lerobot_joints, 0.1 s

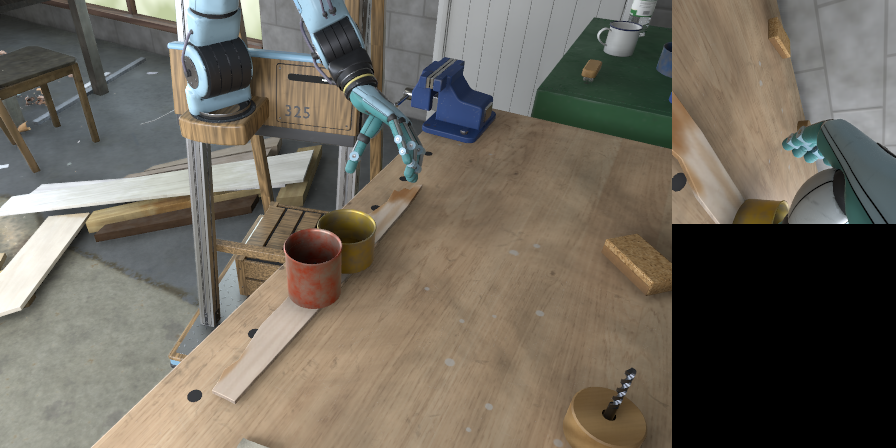R joints -53 8 14 140 44 -29 -76, 498 357 103, 61 -2 -79, 16 98 10, 94, tips 15 -8 124, 21 101 125, 4 101 125, -12 102 122, -28 102 104. Torso joints 569. Camera 1282 486 578, -78 -21 -60, -26 97 0
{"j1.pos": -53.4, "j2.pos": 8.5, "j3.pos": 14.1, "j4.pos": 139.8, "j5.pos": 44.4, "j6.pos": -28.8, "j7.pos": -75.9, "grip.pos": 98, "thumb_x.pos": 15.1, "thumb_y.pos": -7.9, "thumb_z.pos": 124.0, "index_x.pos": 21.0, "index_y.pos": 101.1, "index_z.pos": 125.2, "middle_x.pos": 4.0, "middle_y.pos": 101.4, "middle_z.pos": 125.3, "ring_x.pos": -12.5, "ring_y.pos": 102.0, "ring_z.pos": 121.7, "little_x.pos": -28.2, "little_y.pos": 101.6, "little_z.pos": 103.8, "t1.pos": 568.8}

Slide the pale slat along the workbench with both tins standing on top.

{"j1.pos": -51.2, "j2.pos": 12.0, "j3.pos": 14.4, "j4.pos": 139.9, "j5.pos": 37.8, "j6.pos": -31.2, "j7.pos": -70.9, "grip.pos": 80, "thumb_x.pos": 15.2, "thumb_y.pos": 2.1, "thumb_z.pos": 124.0, "index_x.pos": 21.0, "index_y.pos": 91.1, "index_z.pos": 125.2, "middle_x.pos": 4.0, "middle_y.pos": 91.4, "middle_z.pos": 125.3, "ring_x.pos": -12.5, "ring_y.pos": 92.0, "ring_z.pos": 121.7, "little_x.pos": -27.2, "little_y.pos": 94.6, "little_z.pos": 106.8, "t1.pos": 568.8}
